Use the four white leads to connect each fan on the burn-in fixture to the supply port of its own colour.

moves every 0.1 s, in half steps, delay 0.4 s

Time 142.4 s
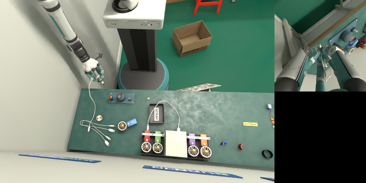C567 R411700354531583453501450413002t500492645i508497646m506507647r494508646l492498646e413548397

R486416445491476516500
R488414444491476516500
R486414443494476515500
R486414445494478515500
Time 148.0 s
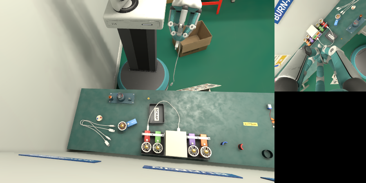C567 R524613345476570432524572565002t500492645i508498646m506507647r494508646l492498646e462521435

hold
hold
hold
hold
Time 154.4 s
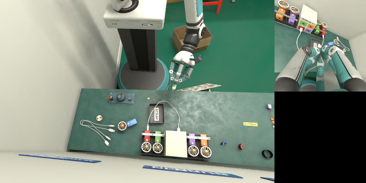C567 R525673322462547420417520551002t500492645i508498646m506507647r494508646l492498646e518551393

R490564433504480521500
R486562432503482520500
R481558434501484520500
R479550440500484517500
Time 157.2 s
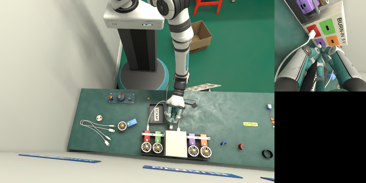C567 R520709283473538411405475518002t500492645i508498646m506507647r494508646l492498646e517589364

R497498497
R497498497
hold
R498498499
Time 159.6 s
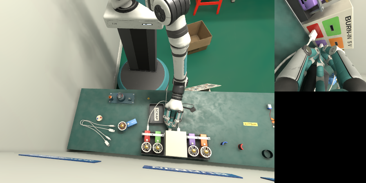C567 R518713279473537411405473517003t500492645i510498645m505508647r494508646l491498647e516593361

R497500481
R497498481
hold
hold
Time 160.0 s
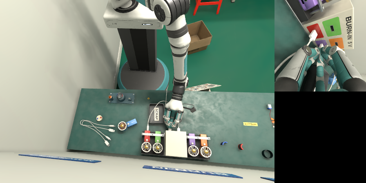C567 R518713279473538412405472517003t500492645i510498645m505509647r493508646l491498647e516593361

R496498488
R498498495
R499498502
R500498506
R499498508
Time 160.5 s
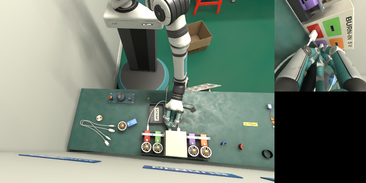C567 R518713279473538412405472517003t500492645i510498645m505509647r493508646l490498647e516593361

hold
Rr507491493
hold
Rm492488492
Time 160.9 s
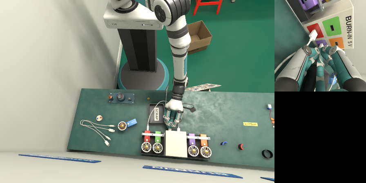C567 R518713279473538411405473517003t500492645i510498646m505508647r494508646l491497647e516593362

R501496507t500502498i493501496m496493494r504496495l508502494
R503494510t500494500i503498499m502502498r498503499l497499498
R504492510t500488501i509496500m507508499r494509500l490497499
R503492510i510496501m507508500r494510501l489496500
R501494507500500500500t500493501m505506501r495509501
R501496507r496507501
R501494509l499500501
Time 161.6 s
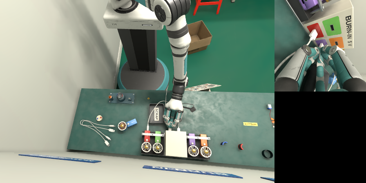C567 R518713280473538411405473517005t500490645i510497645m506509646r493508645l490497647e516592362

R501494509
R501494509
R501494507
Rr501500500
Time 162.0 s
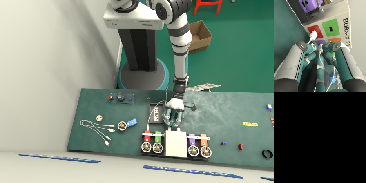C567 R519712281473538411405473517025t500480646i520494646m512516646r488517646l480493646e517591363

hold
Rr502499500
hold
Rr502498499
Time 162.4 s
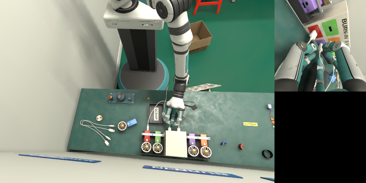C567 R520711282473538411405473517028t500479646i520493647m512517646r485520647l480494647e517591363

Rr502498499
Rr503498499
hold
R499496504499500497500t500498500i501500500m501502500r501500499l498499499
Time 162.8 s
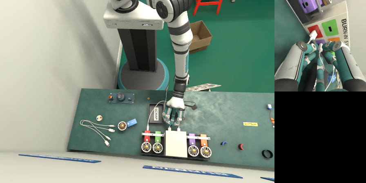C567 R520711282473538411405473517027t500479646i520493647m512517646r486519647l480494647e517591363

R501492507498504488500t500494500i505498500m504505500r498504499l495498499
R504486510498510478500t500493500i506498500m504506500r497506499l493498500
R507480516497514469500r497506499
R508478518498516462500r498504499
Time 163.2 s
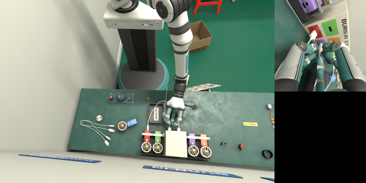C567 R520711282473538411405473517026t500479646i520493647m512517646r487517647l480494647e517591363

R508478518498520458500
R509480515496522455500
R507484509495522455500r501499500
R505486509492524456500
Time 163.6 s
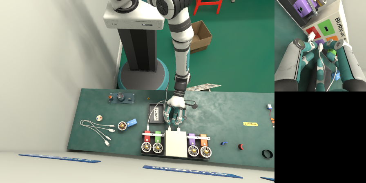C567 R521709283474540412404488523039t500473646i525492646m516522646r483523647l474492647e517587364

R505486509492524456500r501498501
R505488509492524456500
R504486506491524458500
R506488507493524458500
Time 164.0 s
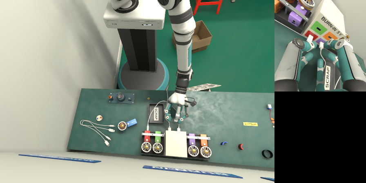C567 R523706286475547415410520538041t500472646i526491647m516523647r483524646l473492647e517580367

R506488507493524458500
R505484509493526458500
R505478515495524459500
R506470522497518464500
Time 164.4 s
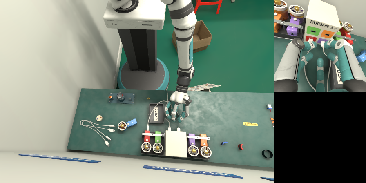C567 R524703288475550417433552552040t500472646i526491647m516523647r484523647l473492647e517576369

R505456541506500490500
R505446558512478518500
R498458568518468531500
R493478571519468533500
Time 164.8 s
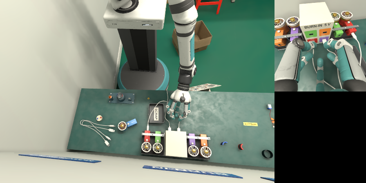C567 R526700289476554419459570559040t500472646i526491647m516523647r484523647l473492647e516572370

R491490572519468533500
R490496574519466533500
R487498575520466532500
R487498575520466532500
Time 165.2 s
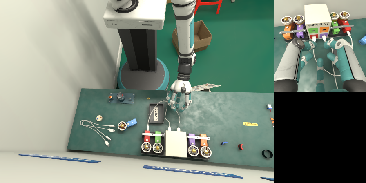C567 R527691301482559422449562559040t500472646i526491647m516523647r484523647l473492647e514559378

R488496573518464531500
R488498573516464530500
R487498575516464530500
R487498575517464528500
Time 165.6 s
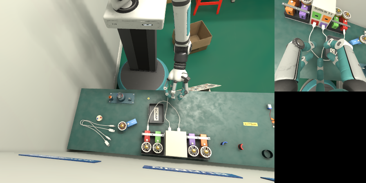C567 R525691316485566426422538550040t500472646i526491647m516523647r484523647l473492647e512552385

R488498573517462528500
R487500570515462528500
R491510561515462528500
R495526550517462528500
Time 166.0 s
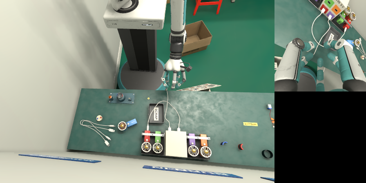C567 R522690334489573432404510526040t500472646i526491647m516523647r484523647l473492647e511545393

R502552527516464530500
R508574507518466531500
R509588499518466531500
R508590501518464529500
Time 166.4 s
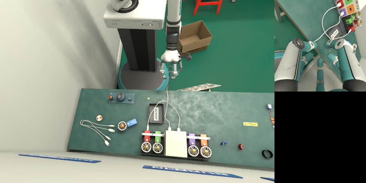C567 R520692349492578438401487497040t500472646i526491647m516523647r484523647l473492647e512543398

R507590505519462527500
R507590505517462526500
R506590507518462525500
R506588507517462522500
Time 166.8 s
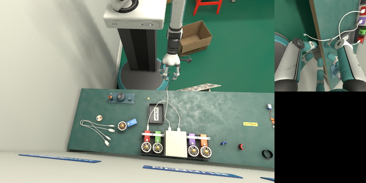C567 R522707351489582445409469472040t500472646i526491647m516523647r484523647l473492647e520553392

R505580504516466519500
R506570502513470516500
R506554502509476510500
R504538501506482507500
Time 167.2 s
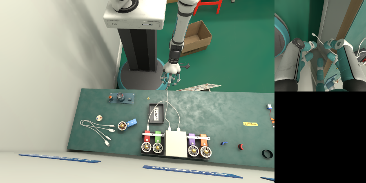C567 R524729352486587454432457440040t500472646i526491647m516523647r484523647l473492647e530575383

R502520501
R500504500502498501500
hold
hold
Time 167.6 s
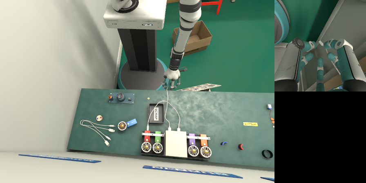C567 R525744353485589458451456424040t500472646i526491647m516523647r484523647l473492647e533587380

R498512488496498500500
R495526474494498500500
R487530469493500501500
R479524468492502503500
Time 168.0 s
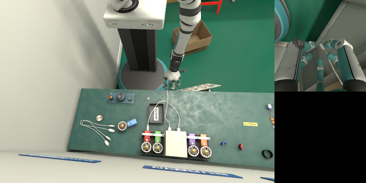C567 R526746352485590459454457423040t500472646i526491647m516523647r484523647l473492647e533587380

R472520467490502503500
R471520471493502501500
R478522480495500502500
R485520490495498502500
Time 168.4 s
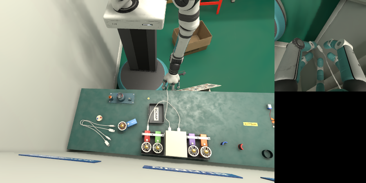C567 R524751347484588455455453424040t500472646i526491647m516523647r484523647l473492647e532595376

R493510497
hold
R499498502
hold
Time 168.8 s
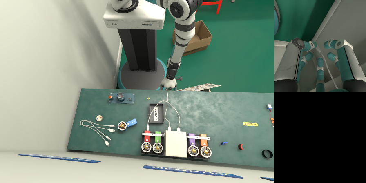C567 R519756341482585451455449427040t500472646i526491647m516523647r484523647l473492647e530601372

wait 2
Rt500503500i497501500m498497500r502497500l504501500
R499496504t500504500i495502500m497496500r503496500l505501500
Rt500504500m497496500r503495500l506502500
Rt500504500i495502500m497496500r503495500l506502500
Rt500504500i495501500m497496500r503495500l506502500
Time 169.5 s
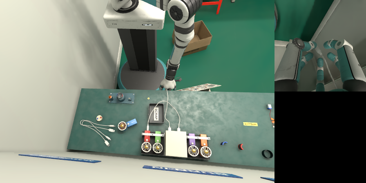C567 R518757341482585450456448427040t500472646i526491647m516523647r484523647l473492647e530601372

Rt500504501i495501500m497496500r504495500l506502500
Rt500504501i495502500m497495500r504495500l506502500
Rt500505500i495502500m497495500r504495500l506502500
Rt500506499i495502499m497495499r504495499l506502499
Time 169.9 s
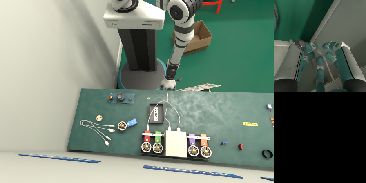C567 R518756341482585450456448427028t500477646i521493647m513518647r487517647l480493647e530601372

Rt500506499i494502499m497495499r504495499l507502499
Rt500505500i495502500m497496500r504495500l506502500
Rt500505500i496501500m497496500l506502499
Rt500505500i501500500m496496500r504493502l501500499
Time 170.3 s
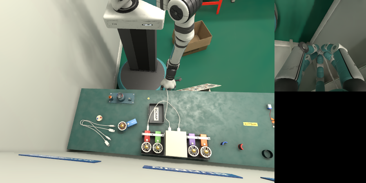C567 R518756341482585450456448427016t500483647i515495647m510513647r491512647l486496647e530601372

Rt500502499i496501498m498497498r504493500l505502497
Rt500504497i491503495m495493495r505492493l509504495
Rt500507495i487504493m493490492r509488487l514505492
Rt500508495r508489488
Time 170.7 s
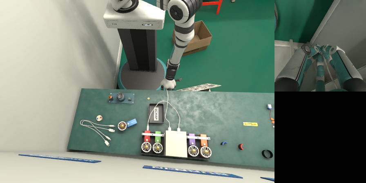C567 R518756341482585450456448427007t500488647i512496648m507510648r494509650l490496648e530601372

Rt500506497i490503495m495494496r506491492l509504495
Ri491503495
Ri490503495m495494496l510504495
hold
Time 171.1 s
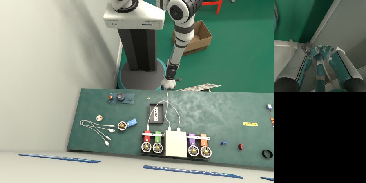C567 R518756341482585450456448427002t500490646i510497646m506507646r496507648l493497646e530601372

hold
R500474511500504500500
R502446522501506498500
R502424527500510496500
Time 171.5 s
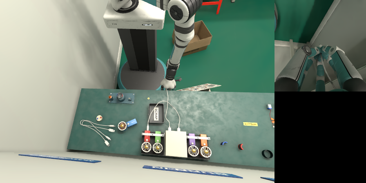C567 R518756341482585450456448427002t500490646i510497647m506507646r497507647l493497647e530601372

R500414526500512496500
R501404520498516495500t500506497i489504493m494492494r506490493l511504493
R500400511497518492500t500507496i487504492m493491493r506489492l512504492
R498400506494520489500t500508496i486504492m492490493r507488492l514505491
